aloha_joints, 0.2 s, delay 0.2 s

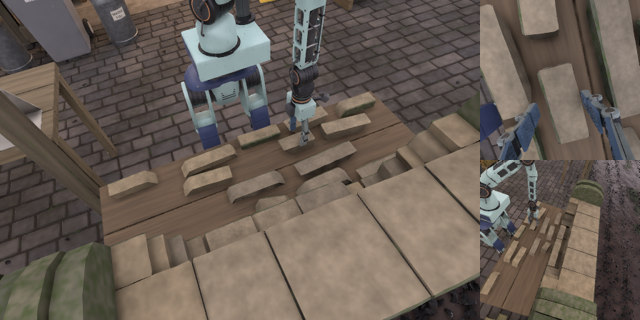R joints -32 49 0 130 25 0 96, 312 179 79, 1 1 -100, 100 2 1, 72. Torso joints 425. Base. Camera 918 -203 919, -57 13 -81, 36 93 -10
[-0.561, 0.860, 0.003, 2.273, 0.441, 0.000, 1.677, 0.52, 0.425, 0.000, 0.000, 0.000]

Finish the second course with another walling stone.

[-0.529, 0.958, 0.037, 2.231, 0.439, -0.064, 1.666, 0.52, 0.425, 0.000, 0.000, 0.000]
